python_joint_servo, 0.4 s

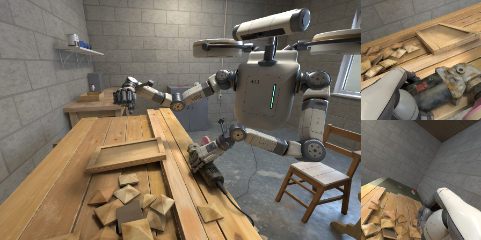R joints 31 54 22 66 102 -84 -49, 487 -410 1142, 43 49 -76, 68 38 62, 0, tips 21 44 80, 17 48 124, 6 44 74, -10 40 66, -22 39 60. L joints 30 6 -65 100 31 -64 33, 314 -177 894, -26 -27 -93, -71 70 -1, 59, tips 16 -7 125, 20 -81 125, 4 -81 125, -13 -80 121, -28 -95 107. Torso joints 641. Camera 926 92 1317, -81 -50 -31, -53 85 0
right.servo_j([0.539, 0.934, 0.376, 1.156, 1.780, -1.464, -0.864])
right.gripper.move(0.000)
right.move_thumb(0.021, 0.044, 0.080)
right.move_index(0.017, 0.048, 0.124)
right.move_middle(0.006, 0.044, 0.074)
right.move_ring(-0.010, 0.040, 0.066)
right.move_little(-0.022, 0.039, 0.060)
left.servo_j([0.527, 0.100, -1.126, 1.745, 0.543, -1.119, 0.576])
left.gripper.move(0.059)
left.move_thumb(0.016, -0.007, 0.125)
left.move_index(0.020, -0.081, 0.125)
left.move_middle(0.004, -0.081, 0.125)
left.move_ring(-0.013, -0.080, 0.121)
left.move_little(-0.028, -0.095, 0.107)
torso.move(0.641)

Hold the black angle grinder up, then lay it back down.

right.servo_j([0.533, 0.934, 0.381, 1.164, 1.781, -1.463, -0.860])
right.move_ring(-0.010, 0.041, 0.066)
left.servo_j([0.532, 0.102, -1.108, 1.796, 0.536, -1.171, 0.616])
left.gripper.move(0.045)
left.move_thumb(0.016, -0.044, 0.118)
left.move_index(0.021, -0.063, 0.123)
left.move_middle(0.004, -0.073, 0.123)
left.move_ring(-0.013, -0.075, 0.121)
left.move_little(-0.027, -0.095, 0.107)
